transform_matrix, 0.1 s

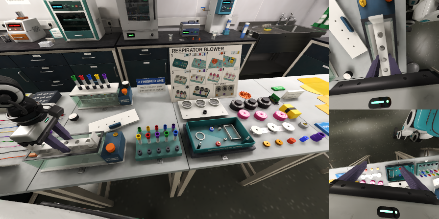R 320 -380 367, 0 0 -100, 0 100 0, 128. L 305 419 95, 0 1 -100, -96 -28 0, 30. Base. Head 9 46. Camera 150 13 516, 69 11 -71, 16 -99 0
right matrix: -1.000 0.000 0.000 0.320 0.000 1.000 0.001 -0.380 0.000 0.001 -1.000 0.367; gripper: 0.128
left matrix: 0.281 -0.960 -0.003 0.305 -0.960 -0.281 0.007 0.419 -0.008 0.001 -1.000 0.095; gripper: 0.030
base: 0.000 0.000 0.000
head: 0.158 0.796

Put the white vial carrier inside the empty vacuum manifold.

left matrix: 0.280 -0.960 -0.002 0.304 -0.960 -0.280 0.007 0.419 -0.007 0.000 -1.000 0.062; gripper: 0.025
head: 0.159 0.796
